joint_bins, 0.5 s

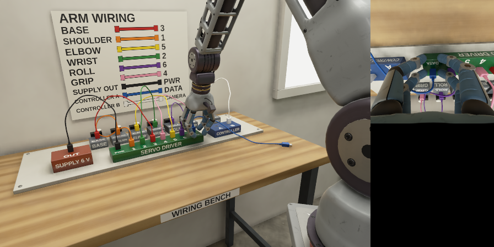R joints 52 32 110 1 25 -92, 652 -452 59, 14 -17 -98, 77 63 0, 21, tips 18 -18 146, 18 18 147, -18 19 147, -18 -19 147. Torso joints 380. Camera 481 345 376, 24 -91 -34, -97 -24 -4

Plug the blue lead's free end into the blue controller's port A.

132 104 146 117 156 118 49 128 127 128 128 129 128 128 129 128 128 127 128 128
